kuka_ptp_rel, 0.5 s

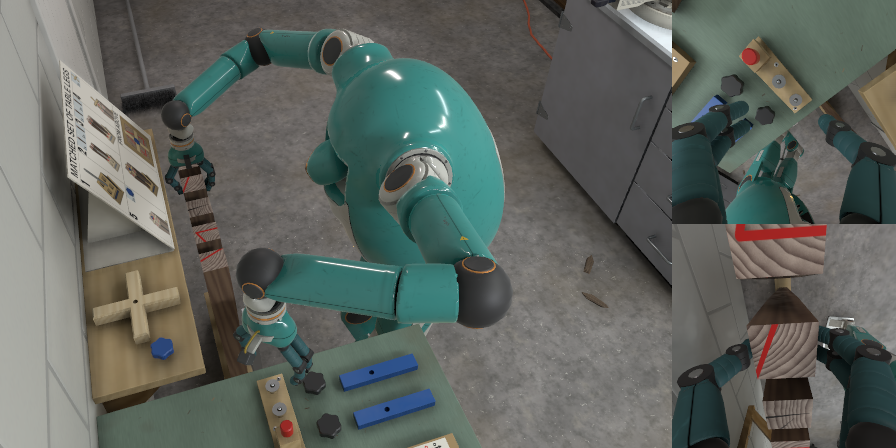R joints 51 67 -46 100 72 -82 -144, 452 -330 768, -1 1 -100, -100 -7 1, 53, tips 0 -35 145, 12 35 146, -12 35 146. L joints 71 113 -52 121 -71 83 -10, 347 415 1011, 0 0 -100, 76 -65 0, 74, tips 0 46 146, 12 -45 147, -12 -45 147. Torso joints 455. Base. Camera 380 1023 1966, -16 -67 -72, -97 24 -1

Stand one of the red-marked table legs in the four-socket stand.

R: PTP_REL {A1 2.96, A2 3.66, A3 2.83, A4 4.08, A5 4.75, A6 -4.87, A7 1.53}
R: GRIP(38.4)
L: PTP_REL {A1 -0.10, A2 0.09, A3 -0.11, A4 0.02, A5 0.01, A6 -0.16, A7 -0.12}
L: GRIP(74.3)
